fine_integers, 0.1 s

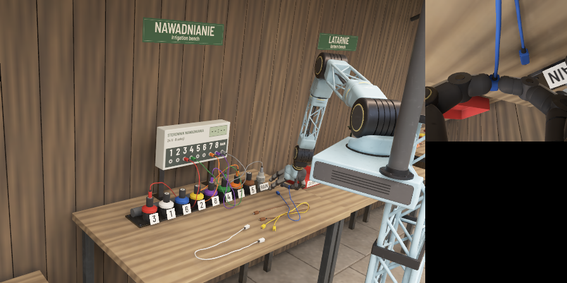R 557 -574 52, 34 -38 -86, 86 50 12, 7, tips 0 -18 158, 30 97 176, 0 12 159, -30 97 176. Camera -219 1374 868, 53 -80 -28, -82 -57 8
55665,-57415,5244,13493,22486,-2153,689,0,-1771,15774,3035,9670,17577,0,1248,15941,-3034,9743,17562

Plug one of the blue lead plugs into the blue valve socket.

55319,-57192,10364,13503,22497,-2151,0,0,-73,14725,3034,9471,17577,0,-1409,14166,-3034,9675,17571
